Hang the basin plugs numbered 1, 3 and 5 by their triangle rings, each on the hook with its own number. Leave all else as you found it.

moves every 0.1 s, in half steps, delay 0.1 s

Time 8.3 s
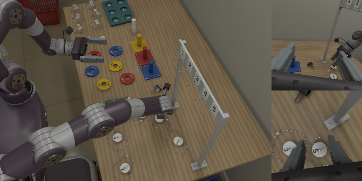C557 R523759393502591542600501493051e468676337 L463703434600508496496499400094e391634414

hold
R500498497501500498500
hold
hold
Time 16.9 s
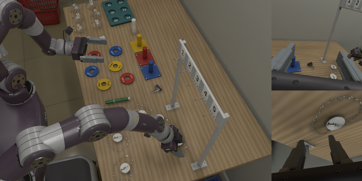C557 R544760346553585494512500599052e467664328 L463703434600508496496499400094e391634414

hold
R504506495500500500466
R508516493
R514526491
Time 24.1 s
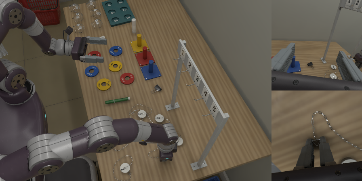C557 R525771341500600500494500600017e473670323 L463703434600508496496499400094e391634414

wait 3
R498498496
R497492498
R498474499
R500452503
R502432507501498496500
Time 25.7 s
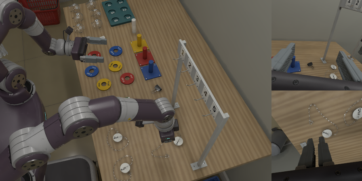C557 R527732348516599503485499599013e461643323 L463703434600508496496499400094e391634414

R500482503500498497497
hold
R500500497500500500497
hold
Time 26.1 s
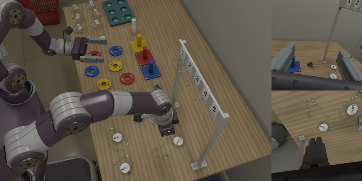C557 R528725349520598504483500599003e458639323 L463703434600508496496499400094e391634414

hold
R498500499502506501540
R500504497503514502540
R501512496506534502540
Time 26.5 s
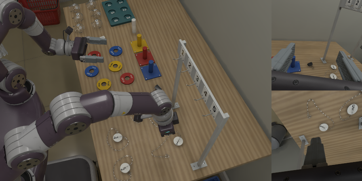C557 R528726349520598503485500599008e459639323 L463703434600508496496499400094e391634414

R502522494510554503514
R500532493514572505500
R502538491514582508500
R504542491516586509500
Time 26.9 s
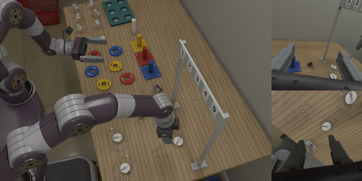C557 R528730348519598503522493597052e461642323 L463703434600508496496499400094e391634414

R504542491514588508500
R503542492512588507500
R503542492512590507500
R503542492511590508500
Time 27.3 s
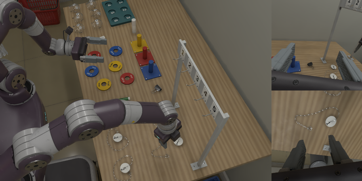C557 R530740347513599503577488562052e465649323 L463703434600508496496499400094e391634414

R503540492510588507500
R503540490508588506500
R504540491507588508500
R502540494507590508500
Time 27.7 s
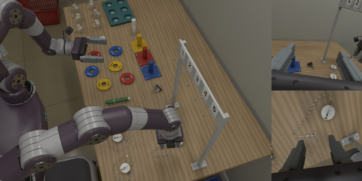C557 R531751345508600502599492490052e470660323 L463703434600508496496499400094e391634414

R501538496505588506500
R501532496504582505500
R501522496503572502500
R498514496502554501500
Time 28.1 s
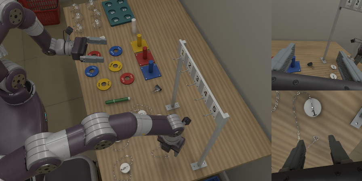C557 R531758344504600502574499433052e472667323 L463703434600508496496499400094e391634414

R497508498502534501500
R498502499502516501500
hold
hold
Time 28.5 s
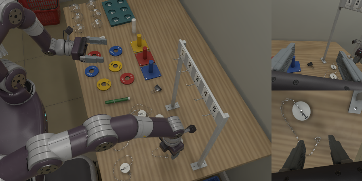C557 R531760344503600502557500418052e472668323 L463703434600508496496499400094e391634414

R498498499
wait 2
R498508499500500500473
R500518500
R500530500499502502500
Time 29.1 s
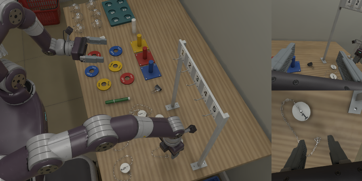C557 R531762344503600502558500418025e473670323 L463703434600508496496499400094e391634414

R500536500498502503500
R500534500
R500528500
R500516500500500500500
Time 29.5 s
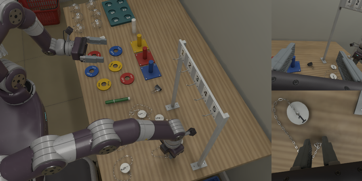C557 R532768344501600501557500418025e474677324 L463703434600508496496499400094e391634414

R498506499
hold
hold
R498502499500500500497
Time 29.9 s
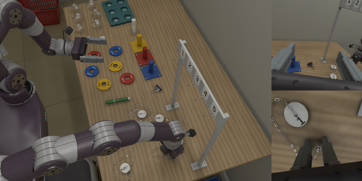C557 R532770345501600501557500418025e474679324 L463703434600508496496499400094e391634414

hold
R498502499500500500497
hold
R498502499500500500497
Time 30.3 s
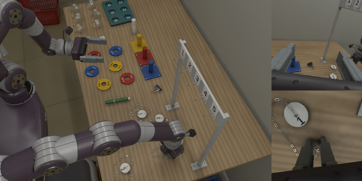C557 R532770345501600501557500418019e474680324 L463703434600508496496499400094e391634414

hold
R498502499500500500497
hold
hold
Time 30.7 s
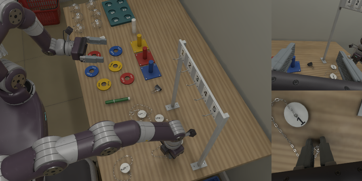C557 R532771345501600501557500418017e474680324 L463703434600508496496499400094e391634414

R498502499501500498496
R498502499501500498508
hold
hold
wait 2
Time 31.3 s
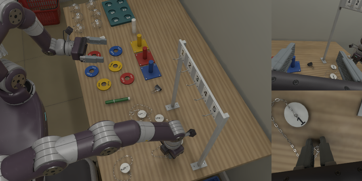C557 R532770345501600501557500418017e474680324 L463703434600508496496499400094e391634414

R498500499504500495500
R498500499509500487500
R497498498517498477500
R494498498523498469500
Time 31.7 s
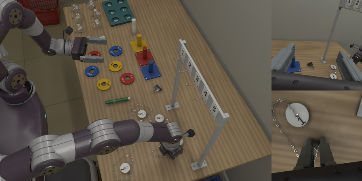C557 R532770345508600506557500418017e474676323 L463703434600508496496499400094e391634414

R496498499524500468500
R495498496520500473500
R496500495511500486500
hold
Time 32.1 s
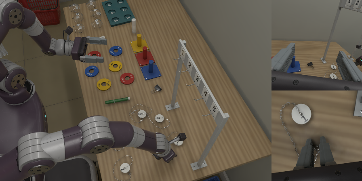C557 R532769345529594520557500418017e470664319 L463703434600508496496499400094e391634414

R500504500494500511500
R500504500486500522500
R501506498480500527500
R501506498477500531500
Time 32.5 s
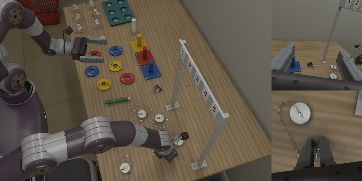C557 R532770345519597514557501418017e471666320 L463703434600508496496499400094e391634414

R501506498480502527500
R500504497486502519500
R500502497494500508500
R498502499
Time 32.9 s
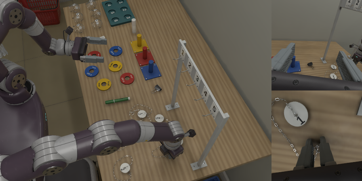C557 R532770344501600501557500418017e474678324 L463703434600508496496499400094e391634414

hold
hold
R498496499
R498486499500498500500
R499460502498496499500
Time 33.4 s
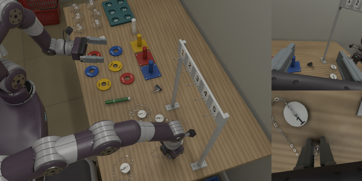C557 R532770344501600501557500418017e474679324 L463703434600508496496499400094e391634414

R496436505500490497500
R495414506500472493500
R493402510499452492500
R495392514495436486500
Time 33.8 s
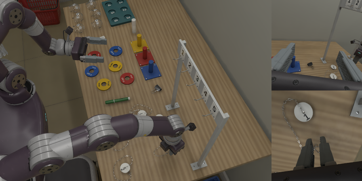C557 R532759345504600501565498424017e472667324 L463703434600508496496499400094e391634414

R494392515493422482500
R494394515488416479500
R494392515485416477500
R494392515482418477500
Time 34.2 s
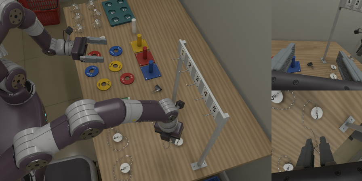C557 R531736349518598501594484470017e463648324 L463703434600508496496499400094e391634414

R494392515479418477500
R495394514475418477500
R495394514471420476500
R494394511466422475500
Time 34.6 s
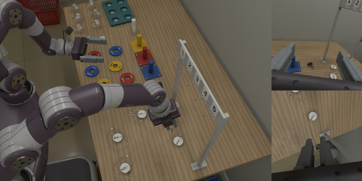C557 R530713352534594502588467533017e452632323 L463703434600508496496499400094e391634414

R496396509465424474500
R496396505462426474500
R495400504461428476500
R489412512458430476500
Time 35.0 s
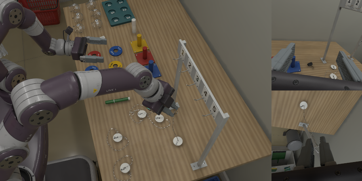C557 R529687355553585503540471587017e438620319 L463703434600508496496499400094e391634414

R485424521457432474500
R479440532459436475500
R476458537465446479500
R473474540476458485500
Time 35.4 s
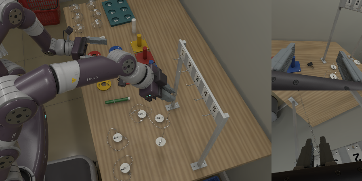C557 R526674359564576507495495600017e432616318 L463703434600508496496499400094e391634414

R469486542488472489500
R466494549499484494500
R462498554506492499500
R465498551509494502500
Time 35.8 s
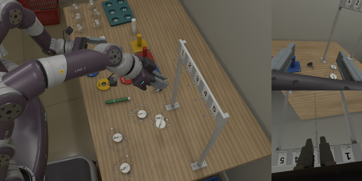C557 R520670369569571514473507596017e427614319 L463703434600508496496499400094e391634414

R468498543509496502500
R472498539507498500500
R474498535507498500500
R479498529
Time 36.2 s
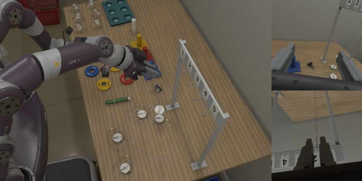C557 R513670380568571520470502595017e425615321 L463703434600508496496499400094e391634414

R483498523
R489498512
R495498504
hold
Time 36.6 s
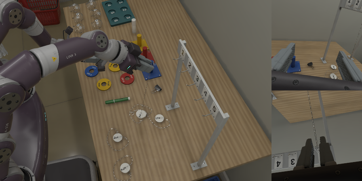C557 R510670385567571521469500595017e424615323 L463703434600508496496499400094e391634414

hold
hold
hold
R506498499
